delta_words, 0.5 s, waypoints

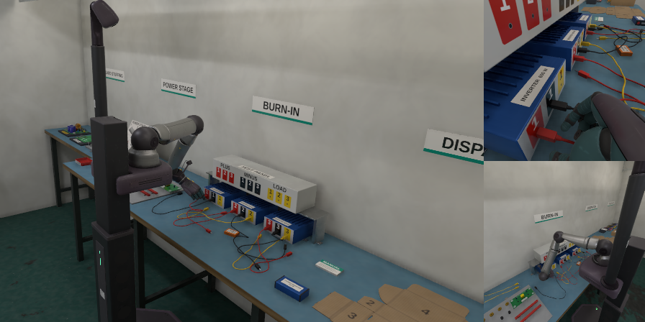R -187 854 2031, 41 82 39, 68 1 -73, 17, tips 15 25 125, 15 70 125, 7 44 72, -10 41 65, -22 40 57. Base. Camera 887, 2 29 96, 100 -5 0

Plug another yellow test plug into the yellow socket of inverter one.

R left 45 up 61 near 15 ccw 6 close 2t500500500i500498500m499500502r500500500l500500503 B499500500
